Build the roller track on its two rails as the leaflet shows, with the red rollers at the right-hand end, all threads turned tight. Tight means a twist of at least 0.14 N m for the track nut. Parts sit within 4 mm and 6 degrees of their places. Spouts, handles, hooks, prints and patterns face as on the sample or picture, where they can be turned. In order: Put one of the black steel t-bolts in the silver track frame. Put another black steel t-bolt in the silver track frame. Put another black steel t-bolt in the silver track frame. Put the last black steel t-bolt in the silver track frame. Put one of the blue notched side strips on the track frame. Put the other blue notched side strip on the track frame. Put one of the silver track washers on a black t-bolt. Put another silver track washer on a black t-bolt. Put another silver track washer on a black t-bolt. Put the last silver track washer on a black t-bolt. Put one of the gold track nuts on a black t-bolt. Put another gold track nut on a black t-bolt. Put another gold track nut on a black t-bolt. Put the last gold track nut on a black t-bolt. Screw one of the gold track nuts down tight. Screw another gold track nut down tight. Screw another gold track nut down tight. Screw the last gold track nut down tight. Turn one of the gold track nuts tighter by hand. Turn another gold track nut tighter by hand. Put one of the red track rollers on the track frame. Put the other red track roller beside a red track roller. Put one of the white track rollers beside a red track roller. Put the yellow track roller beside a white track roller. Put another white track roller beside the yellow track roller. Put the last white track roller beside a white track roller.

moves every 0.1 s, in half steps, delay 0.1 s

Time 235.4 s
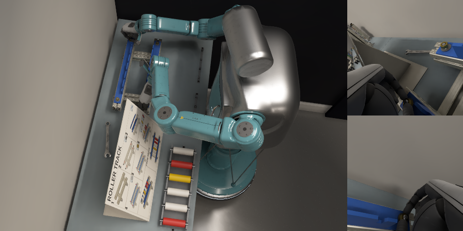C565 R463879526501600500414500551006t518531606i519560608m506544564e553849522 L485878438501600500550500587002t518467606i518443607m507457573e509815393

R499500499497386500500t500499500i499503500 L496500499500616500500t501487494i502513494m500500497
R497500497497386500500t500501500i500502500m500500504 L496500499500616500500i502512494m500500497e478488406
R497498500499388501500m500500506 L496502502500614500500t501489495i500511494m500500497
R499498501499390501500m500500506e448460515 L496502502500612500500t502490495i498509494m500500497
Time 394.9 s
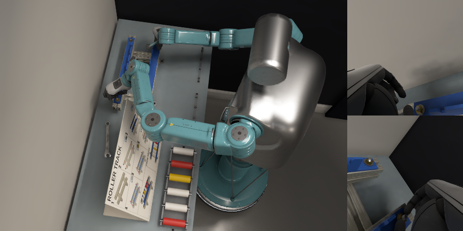C565 R496878521500600500475500597008t520531608i518562608m507545563e576839502 L453868442500600500594500534008t518470606i518436608m506456574e497806381

Rt499500499m500500506
R500496500t499500500m499500506
R500480500m499499505
R500462500m500499504e495488514
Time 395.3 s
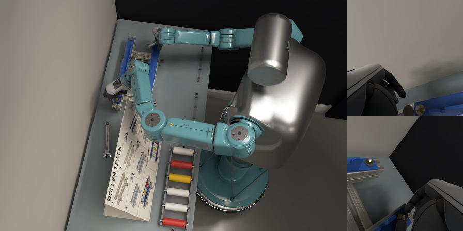C565 R496878521500600500475500597008t519531606i518563608m507544570e575839502 L453868442500600500594500534008t518470606i518436608m506456574e497806381

R500454500m500500502
R500456503t499500500
R500474500m500500501
hold
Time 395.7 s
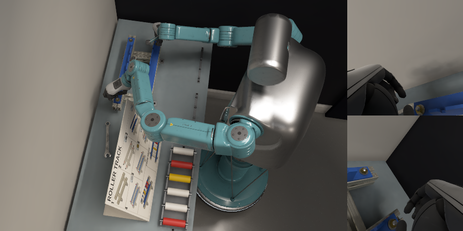C565 R496869521500600500475500597008t518531606i518564608m506544574e574837504 L453868442500600500594500534008t518470606i518436608m506456574e497806381

hold
hold
R485482508500488500500 L510480495
R468464517500476500500 L522456488
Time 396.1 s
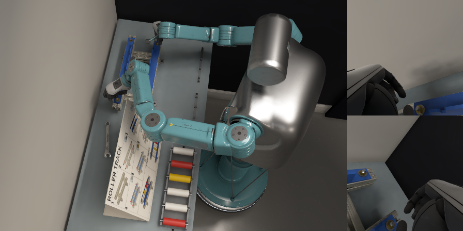C565 R496868521500600500475500597008t517531606i518564608m506543574e574836504 L453868442500600500594500534008t518470606i518436608m506456574e497806381

R453448524500466500500 L536430482
R449442526500460500500 L547412476e483458462
R454446523499464501500 L553398473e485450464
R467460518499474501500 L557394471e486438468
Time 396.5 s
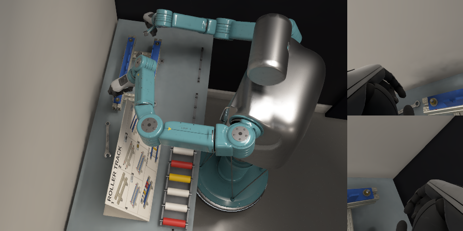C565 R487859525500600500454500589008t517531606i518564608m506543574e570829508 L460854439500600500594500534008t518470606i518436608m506456574e494800374

R483480509 L563400471e489422474
R494494503500496500500 L564414469e493414475
L558444470e498430476
L550476473e501454484
